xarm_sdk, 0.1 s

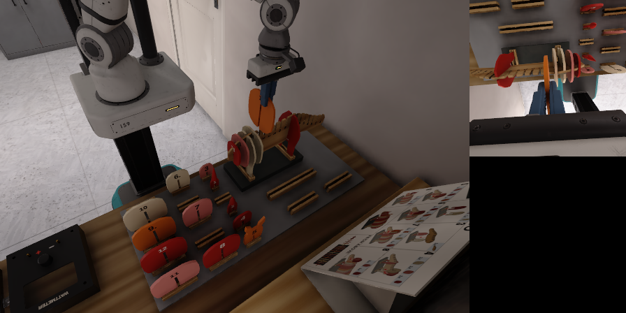R 424 289 1078, 0 -1 -100, -1 -100 1, 5. Base. Camera 853 -107 1495, -55 38 -74, 55 84 3
arm.set_servo_cartesian([424.4, 288.9, 1077.9, 179.6, -0.2, -0.7])
arm.set_gripper_position(37)
base.move(0.0, 0.0, 0.0)

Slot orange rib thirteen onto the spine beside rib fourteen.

arm.set_servo_cartesian([424.1, 289.3, 1074.7, 179.6, -0.1, -0.8])
arm.set_gripper_position(0)
base.move(-0.1, 0.0, 0.0)
